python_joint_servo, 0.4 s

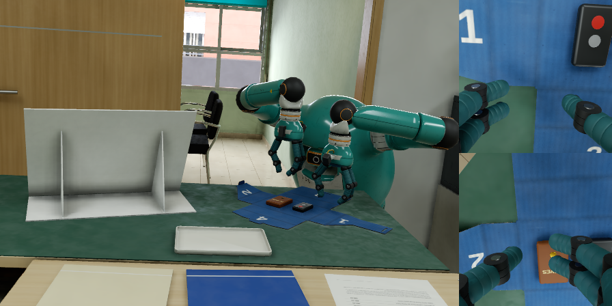R joints 137 19 -71 55 99 -102 -25, 539 113 91, 1 0 -100, -4 100 0, 24, tips 0 -21 145, 12 20 146, -12 20 147. L joints 116 81 -68 101 -77 96 -39, 526 266 45, 1 -3 -100, 3 -100 3, 48, tips 0 33 145, 12 -32 146, -12 -32 147. Torso joints 324. Base. Camera 1769 898 447, -76 -62 -21, -64 77 6
right.servo_j([2.384, 0.330, -1.237, 0.959, 1.723, -1.772, -0.436])
right.gripper.move(0.024)
right.move_thumb(0.000, -0.021, 0.145)
right.move_index(0.012, 0.020, 0.146)
right.move_middle(-0.012, 0.020, 0.147)
left.servo_j([2.020, 1.410, -1.182, 1.764, -1.350, 1.676, -0.688])
left.gripper.move(0.048)
left.move_thumb(0.000, 0.033, 0.145)
left.move_index(0.012, -0.032, 0.146)
left.move_middle(-0.012, -0.032, 0.147)
torso.move(0.324)
base.move(0.000, 0.000, 0.000)

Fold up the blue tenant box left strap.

right.servo_j([2.302, 0.314, -1.289, 1.080, 1.698, -1.669, -0.337])
right.move_thumb(0.000, -0.020, 0.145)
right.move_index(0.012, 0.021, 0.147)
left.servo_j([1.980, 1.533, -1.148, 1.559, -1.306, 1.711, -0.992])
left.move_index(0.012, -0.032, 0.147)
left.move_middle(-0.012, -0.032, 0.146)
